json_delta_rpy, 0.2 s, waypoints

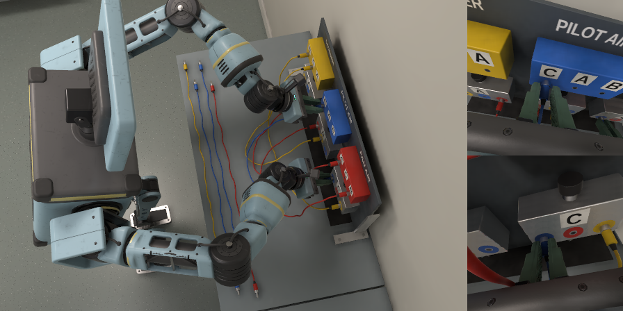R 691 -139 108, 81 2 -59, 2 -100 -1, 11. L 688 44 243, 80 0 -60, 0 -100 -1, 17. Base. Camera 375 -564 1553, 3 36 -93, 98 -18 -3

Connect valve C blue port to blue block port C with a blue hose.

{"right": {"position": {"x": -3.0, "y": 0.3, "z": 0.0}, "rotation": {"roll": 0.0, "pitch": 0.3, "yaw": 0.0}, "grip": 0.19}, "left": {"position": {"x": -1.9, "y": 0.8, "z": 0.4}, "rotation": {"roll": 0.2, "pitch": 0.2, "yaw": 0.0}, "grip": 0.19}, "base": {"forward": 0.9, "left": 0.0, "turn_left": 0.0}}
